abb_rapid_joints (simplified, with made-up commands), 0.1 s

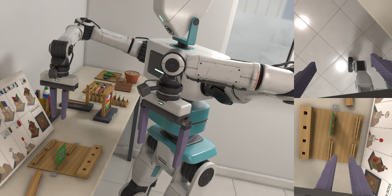R joints 106 33 -106 91 -76 84 9, 497 -165 171, -1 -1 -100, 71 -70 0, 28. L joints 139 60 -125 116 -66 89 -123, 380 290 254, 0 1 -100, 14 -99 -1, 128. Torso joints 366. Base. Camera 854 774 675, -60 -71 -37, -80 59 15
T_ROB_R: MoveAbsJ [106.1,33.3,-105.8,90.6,-76.4,83.8,9.1], v10, fine, tool0;
T_ROB_R: g_MoveTo 27.9;
T_ROB_L: MoveAbsJ [138.9,60.2,-124.7,116.4,-66.0,89.3,-123.2], v10, fine, tool0;
T_ROB_L: g_MoveTo 128.0;
Set_torso [366.2];
Set_base [0.0,0.0,0.0];

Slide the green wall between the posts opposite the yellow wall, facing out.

T_ROB_R: MoveAbsJ [104.0,24.4,-105.9,84.3,-76.0,81.6,11.5], v400, fine, tool0;
T_ROB_R: g_MoveTo 30.9;
T_ROB_L: MoveAbsJ [139.0,60.2,-124.6,116.3,-65.9,89.3,-123.2], v10, fine, tool0;
